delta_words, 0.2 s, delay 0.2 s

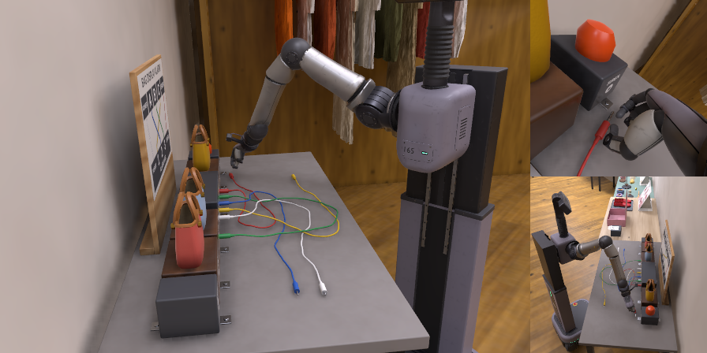R -137 525 1516, -36 93 -9, -24 0 97, 5, tips 15 27 90, 15 52 91, 5 36 62, -8 34 56. Base. Camera 562, -1 35 94, 100 4 0

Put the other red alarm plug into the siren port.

R left 18 down 37 near 4 tipaway 0 open 1t500500500i500500500m500500500r500500501 B500500500
